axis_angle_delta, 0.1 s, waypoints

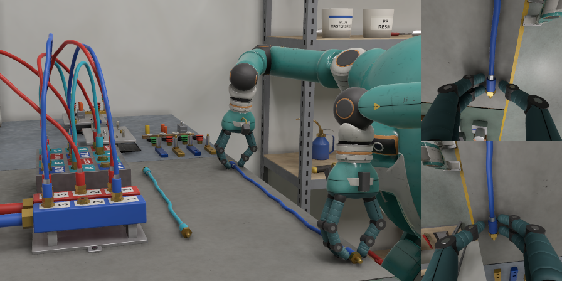R 387 -302 18, 6 -14 -99, 100 -1 6, 22, tips 0 -20 145, 12 18 147, -12 19 146. L 387 332 18, 6 15 -99, -100 1 -6, 22, tips 0 20 145, 12 -19 147, -12 -18 147. Base. Camera 866 1157 395, -27 -94 -20, -96 27 0

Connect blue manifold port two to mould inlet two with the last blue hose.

right position: 0.1 0.0 -0.4; rotation: -0.25 -0.96 0.15 0.2; gripper: 1.5; thumb: 0.0 0.4 0.1; index: 0.0 -0.6 0.0; middle: 0.0 -0.4 0.1
left position: 0.1 0.0 -0.8; rotation: -0.34 -0.79 0.52 0.1; gripper: 0.4; thumb: 0.0 -0.4 0.1; index: 0.0 0.6 0.0; middle: 0.0 0.5 0.0
base: 0.0 0.0 0.0
